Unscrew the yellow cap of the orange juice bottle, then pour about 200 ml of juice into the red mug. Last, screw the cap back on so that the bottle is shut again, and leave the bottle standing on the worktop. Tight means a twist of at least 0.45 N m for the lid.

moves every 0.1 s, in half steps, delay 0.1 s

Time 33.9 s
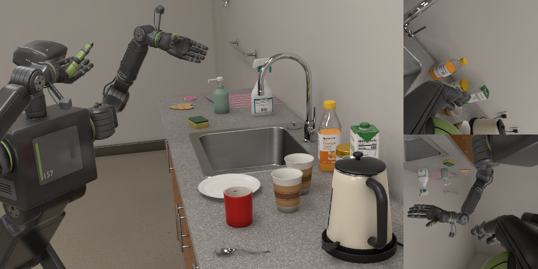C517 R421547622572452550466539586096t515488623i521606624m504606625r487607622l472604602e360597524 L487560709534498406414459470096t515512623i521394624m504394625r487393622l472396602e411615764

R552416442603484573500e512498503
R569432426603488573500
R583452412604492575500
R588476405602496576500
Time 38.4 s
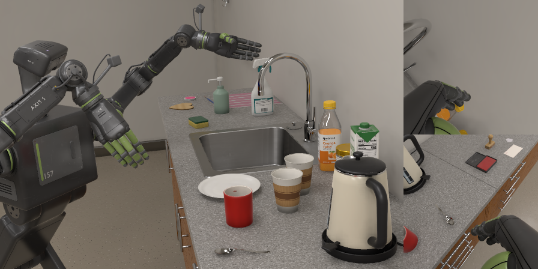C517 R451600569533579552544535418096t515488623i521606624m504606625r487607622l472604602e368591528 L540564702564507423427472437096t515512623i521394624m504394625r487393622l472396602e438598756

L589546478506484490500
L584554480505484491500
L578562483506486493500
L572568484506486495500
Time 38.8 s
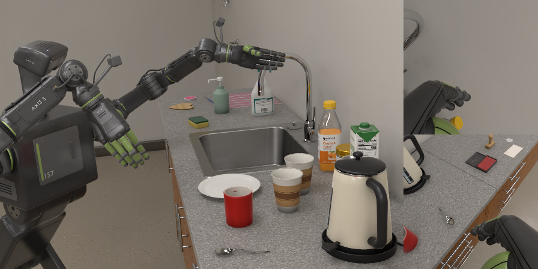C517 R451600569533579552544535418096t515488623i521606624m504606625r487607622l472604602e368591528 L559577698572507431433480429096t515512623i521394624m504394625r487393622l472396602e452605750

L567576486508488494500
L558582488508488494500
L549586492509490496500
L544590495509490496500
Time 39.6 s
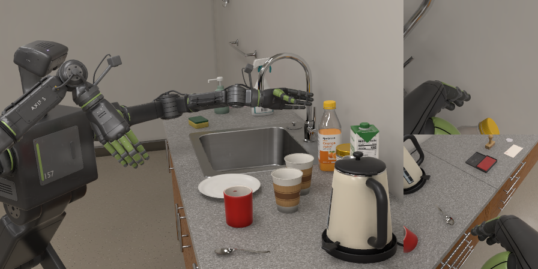C517 R451600569533579552544535418096t515488623i521606624m504606625r487607622l472604602e367591528 L580617696581512442442494419096t515512623i521394624m504394625r487393622l472396602e463622741

L511596508510494502500
L506590508510496502500e502542490
L503566505507496501500e501546488
L500544504504496500500e499542489
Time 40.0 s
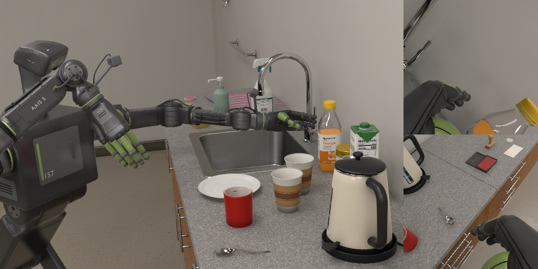C517 R451600569533579552544535418096t515488623i521606624m504606625r487607622l472604602e367591528 L583636698582517445445499417096t515512623i521394624m504394625r487393622l472396602e464630739

L499518503e499524494
L496502502502500499500e499510498
hold
hold
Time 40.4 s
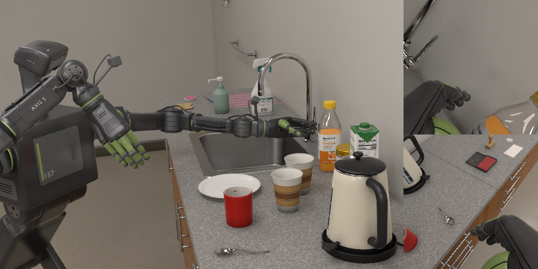C517 R451600569533579552544535418096t515488623i521606624m504606625r487607622l472604602e367591528 L583639698583517446445500416096t515512623i521394624m504394625r487393622l472396602e463633739

hold
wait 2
L496494500
hold
hold
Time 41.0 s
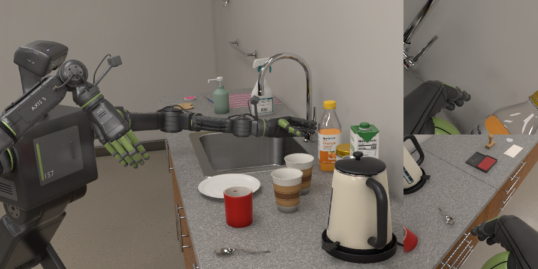C517 R451600569533579552544535418096t515488623i521606624m504606625r487607622l472604602e368591528 L583639698583517446445500416096t515512623i521394624m504394625r487393622l472396602e463633739

hold
L510498493
L524502486e518546463
L544506475
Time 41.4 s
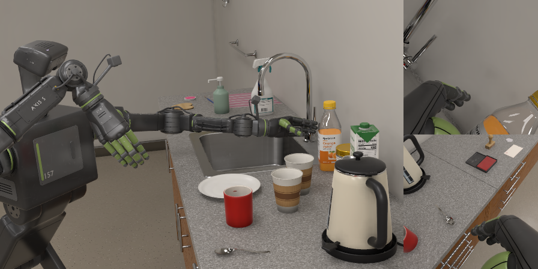C517 R451600569533579552544535418096t515488623i521606624m504606625r487607622l472604602e368591528 L585639697583517446445500416096t515512623i521394624m504394625r487393622l472396602e465637736

L557508466
L560508458
L555506461
L545504468500498500500
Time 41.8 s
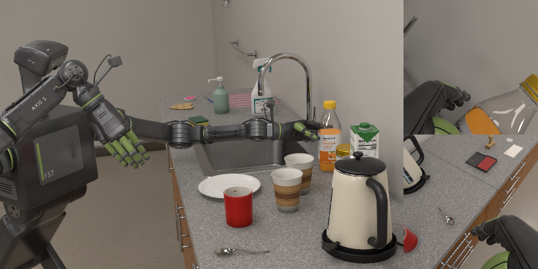C517 R452600568533579552544535418096t515488623i521606624m504606625r487607622l472604602e367591528 L598642690582517446445500416096t515512623i521394624m504394625r487393622l472396602e474645719

L535502475
L522502481
L511500490500500500500
L503498496
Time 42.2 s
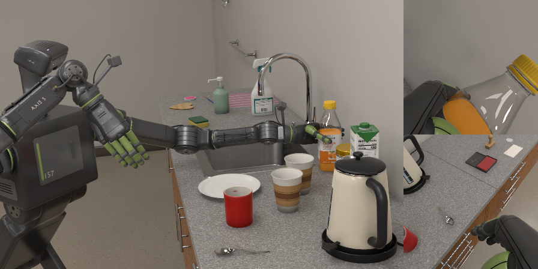C517 R451600568533579552544535418096t515488623i521606624m504606625r487607622l472604602e367591528 L604643686583518446446500416096t515512623i521394624m504394625r487393622l472396602e478644709

L499496498
hold
Lm500505500r500505500l500503502
hold
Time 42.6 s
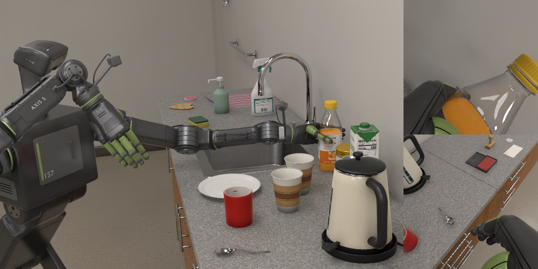C517 R451600569533579552544535418096t515488623i521606624m504606625r487607622l472604602e367591528 L604643685583518446446500416096t515512623i521394624m504395625r487394622l472396603e478644709

Lm500505500r500505500l500503502
Lm500505500r500505500l500504502
Lm500505500r500505500
Lm500505500r500505500l500503501
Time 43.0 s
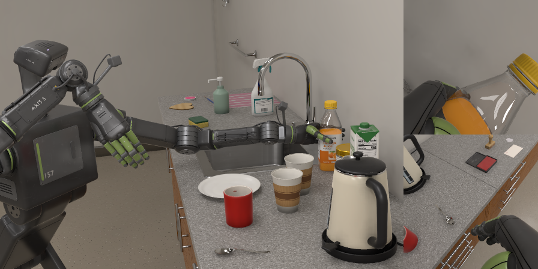C517 R451600569533579552544535418096t515488623i521606624m504606625r487607622l472604602e367591528 L604643685583518446446500416096t515512623i521394624m504402625r488402622l472401605e478644709

Lm500505500r500505500
Lm500505500r500505500
Lm500505500r500505500l501509504
Lm500505500r500505500l501515504
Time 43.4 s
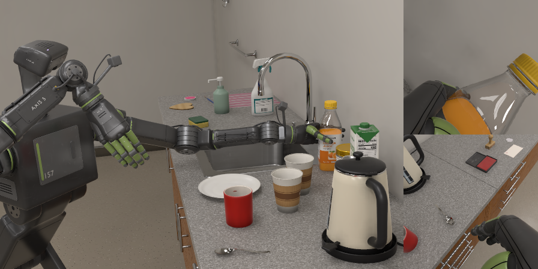C517 R451600569533579552544535418096t515488623i521606624m504606625r487607622l472604602e367591528 L604643685583518446446500416096t515512623i521394624m504408625r488408622l472404607e478644709

Lm500505500r500505500l501512503
Lm500505500r500505500l500503501
Lm500505500r500505500
Lm500505500r500505500
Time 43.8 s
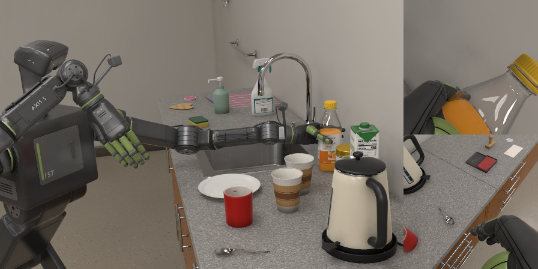C517 R451600569533579552544535418096t515488623i521606624m504606625r487607622l472604602e367591528 L604643685583518446446500416095t515514622i521394624m504414625r488413622l472409608e478644709

Lm500505500r499500500
Lt500489503i500505502m500502500r500496500l501499500
Lt500468505i499516504m500506499
Lt501448501i499526504m500512497
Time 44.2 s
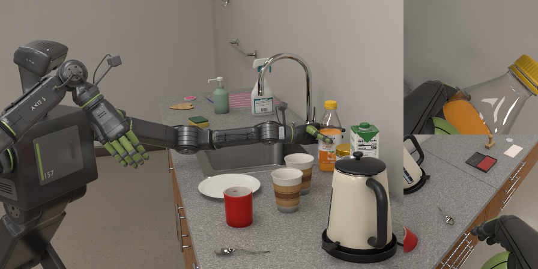C517 R451600568533579552544535418096t515488623i521606624m504606625r487607622l472604602e367591528 L604643685583518446445500416083t516506625i521399626m504415626r487411622l472407608e478644708

Lt501449498i499526503m500517496r500502500l500505502
Lt501451495i500527502m500522495r500507500l500506502
Lt500456494r500507500l500507502
Lt499457493m501522494l500508502
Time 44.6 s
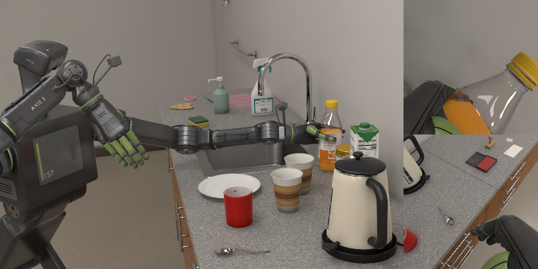C517 R451600569533579552544535418096t515488623i521606624m504606625r487607622l472604602e368591528 L604643685583518446446500416063t518491626i520407627m503417625r487415622l472410609e478644708

Lr500505500l500508502
hold
Rr500499500 Lt497461494r500502500
Ri501500500m501500500r500480501l501492504
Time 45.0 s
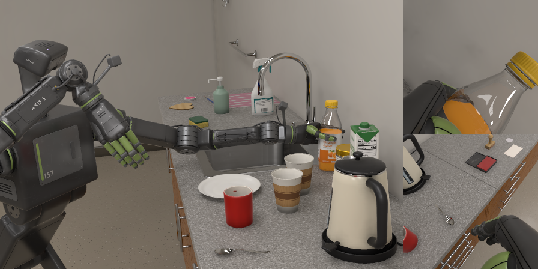C517 R451600569533579552544535418096t515488623i521606624m504606625r487606622l472604602e368591528 L604643685583518446446500416061t518489626i520408627m504418625r487415622l472412609e478644708

Ri502500500m502500500r501448487l503463506
Ri502500500r502438457l507439486
Rr502459447l506447460 Lt495461494m501521495r500503500l501507501
Rl504474456
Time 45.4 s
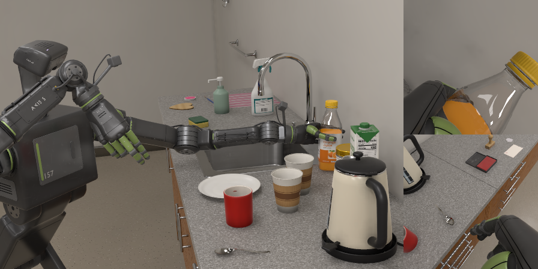C517 R451600569533579552544535418096t515488623i523606624m506606625r489541583l478542589e368591528 L604643685583518446446500416062t518489626i520408627m504418625r487415622l472412609e478644708

Rr501499488l500497474
Rr500500498l500500492
Rt500505501i501493501m500494500r500500497l501501495
Rt500512501i500485501m500488500 L498492501t495460494r501503500l501508502
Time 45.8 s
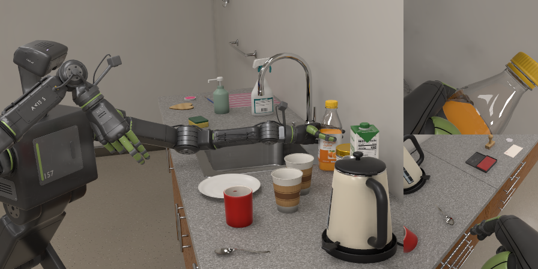C517 R451600569533579552544535418096t515489623i523603625m506605625r490540569l479538562e368591528 L604643685583518446446500416062t517489626i520408627m504418626r487415622l472412609e478644708

Rt500513501i500486501m500488500 L498484501
Rt500513500i500489500m500488500l500500499 L496466502
R496498500t500512500i500496500m500488500 L496444500t496460494i501521501r500505500l501508502
Rt500506500i500496500m500495500 L493420499e509466509
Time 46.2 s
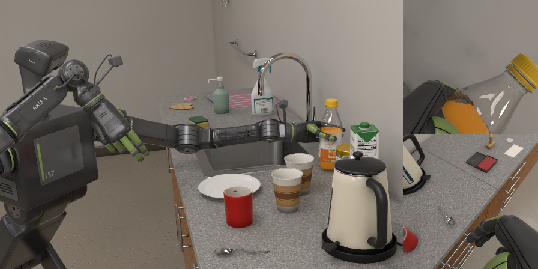C517 R452600569533579552544535418067t515506624i523588626m506588625r490540566l479539560e367591528 L605639686583518447446500416061t510489626i520408627m504418626r488415622l472412609e479642709

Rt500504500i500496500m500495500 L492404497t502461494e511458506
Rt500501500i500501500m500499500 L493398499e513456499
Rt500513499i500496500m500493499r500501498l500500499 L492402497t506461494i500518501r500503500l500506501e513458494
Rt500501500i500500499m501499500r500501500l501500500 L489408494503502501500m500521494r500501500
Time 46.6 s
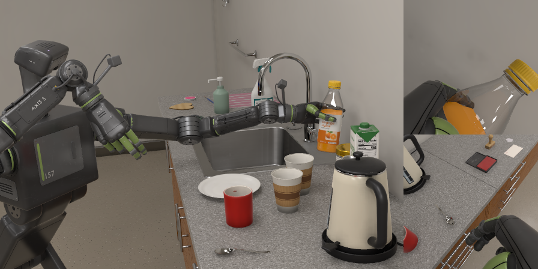C517 R451600569533579552544535418058t515512624i523586626m506584625r490540566l479539559e367591528 L604620685583517447446500416058t509487626i521410628m504418626r487416622l472414610e481634710

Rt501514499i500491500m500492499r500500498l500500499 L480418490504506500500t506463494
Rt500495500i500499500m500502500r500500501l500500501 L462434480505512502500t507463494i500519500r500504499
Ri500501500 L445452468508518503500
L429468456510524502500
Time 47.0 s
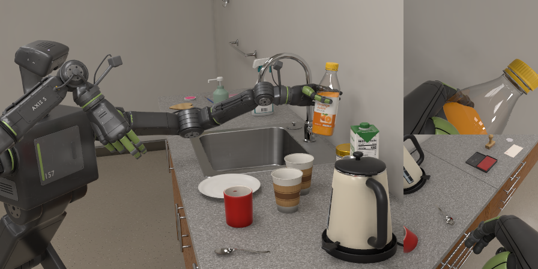C517 R452600569533579552544535418053t515514624i523582625m506582625r490540566l478539560e367591528 L598606681578520441439502421056t512486626i520411627m503418626r487415622l471415610e480629715

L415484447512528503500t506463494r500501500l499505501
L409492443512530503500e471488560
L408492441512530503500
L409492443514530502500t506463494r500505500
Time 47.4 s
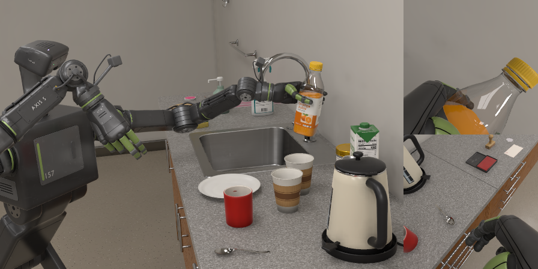C517 R452600569533579552544535418058t515511624i523584625m506583625r490540566l478539560e367591528 L580605669564527428424507435057t513486626i520410627m503418627r487415622l471415610e474628727

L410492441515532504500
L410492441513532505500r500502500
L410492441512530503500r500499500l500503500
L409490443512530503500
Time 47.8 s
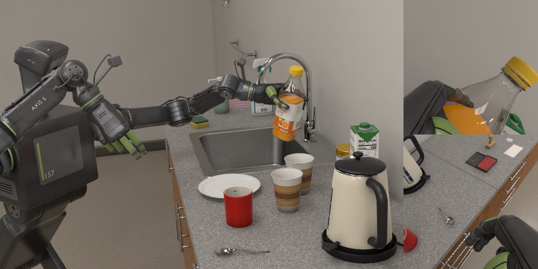C517 R452600569533579552544535418058t515511624i523584625m506583625r490540566l478539560e367591528 L561605656547536419412511454057t515486626i520410627m503418627r487415622l471416610e470624733

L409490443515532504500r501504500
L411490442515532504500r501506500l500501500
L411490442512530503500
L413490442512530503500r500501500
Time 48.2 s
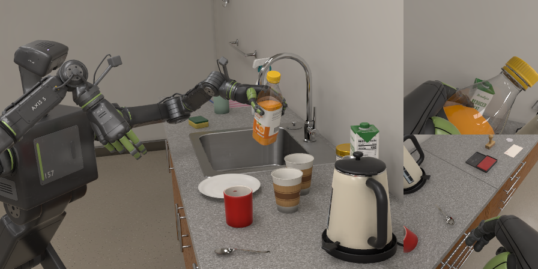C517 R452600569533579552544535418058t515511624i523584625m506583625r490540566l478539560e367591528 L542604643527544415404511475057t515485626i520410627m503418627r487416622l471415610e469623735

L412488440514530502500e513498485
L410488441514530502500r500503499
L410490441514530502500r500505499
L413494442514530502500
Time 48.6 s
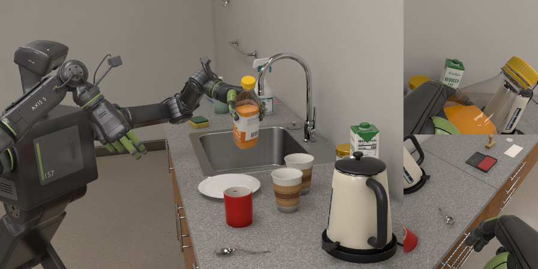C517 R452600569533579552544535418058t515511624i523584625m506583625r490540566l478539560e367591528 L523603630508552415401511498057t515485626i520410627m503418627r487416622l471415610e472623731

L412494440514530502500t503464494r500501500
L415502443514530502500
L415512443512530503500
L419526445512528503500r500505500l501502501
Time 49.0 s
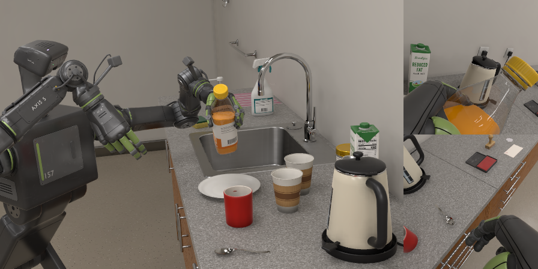C517 R452600569533579552544535418058t515511624i523584625m506583625r490540566l478539560e368591528 L505605617488560421402508521057t514485626i520410627m503418627r487415622l471415610e478625722

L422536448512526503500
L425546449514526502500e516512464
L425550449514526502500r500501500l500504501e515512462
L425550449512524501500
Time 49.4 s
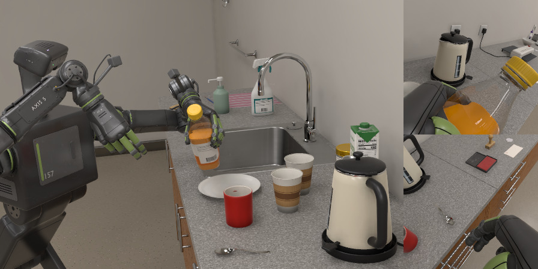C517 R452600569533579552544535418058t515511624i523584625m506583625r490540566l478539560e368591528 L488616606472566430408503540057t514485626i520410627m504418627r487415622l471415610e481628714

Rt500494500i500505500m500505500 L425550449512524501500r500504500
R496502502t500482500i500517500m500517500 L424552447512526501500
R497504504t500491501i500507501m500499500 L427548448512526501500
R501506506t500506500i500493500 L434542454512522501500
